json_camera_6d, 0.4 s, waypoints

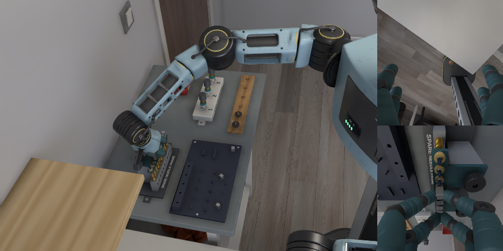R -101 68 1257, 21 29 93, -96 -11 25, 3, tips 18 -10 129, 19 10 130, -19 6 130, -19 -4 130. L 191 338 737, 11 67 73, -35 -66 66, 112, tips 19 66 131, 19 -66 131, -19 -66 131, -19 66 131. Base. Camera 1072, -11 -68 -73
{"right": {"position": [-0.101, 0.068, 1.257], "rotation": [-0.171, 0.952, -0.253, -0.962, -0.106, 0.250], "gripper": 0.003, "thumb": [0.018, -0.010, 0.129], "index": [0.019, 0.010, 0.130], "middle": [-0.019, 0.006, 0.130], "ring": [-0.019, -0.004, 0.130]}, "left": {"position": [0.191, 0.338, 0.737], "rotation": [-0.930, 0.331, -0.161, -0.351, -0.660, 0.664], "gripper": 0.112, "thumb": [0.019, 0.066, 0.131], "index": [0.019, -0.066, 0.131], "middle": [-0.019, -0.066, 0.131], "ring": [-0.019, 0.066, 0.131]}, "base": [0.000, 0.000, 0.000]}

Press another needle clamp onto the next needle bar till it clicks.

{"right": {"position": [-0.099, 0.074, 1.263], "rotation": [-0.171, 0.952, -0.254, -0.963, -0.106, 0.249], "gripper": 0.000, "thumb": [0.019, 0.013, 0.116], "index": [0.019, -0.025, 0.105], "middle": [-0.019, -0.027, 0.104], "ring": [-0.019, 0.030, 0.103]}, "left": {"position": [0.192, 0.339, 0.736], "rotation": [-0.930, 0.331, -0.162, -0.351, -0.660, 0.664], "gripper": 0.112, "thumb": [0.019, 0.066, 0.131], "index": [0.019, -0.066, 0.131], "middle": [-0.019, -0.066, 0.131], "ring": [-0.019, 0.066, 0.131]}, "base": [0.000, 0.000, 0.000]}
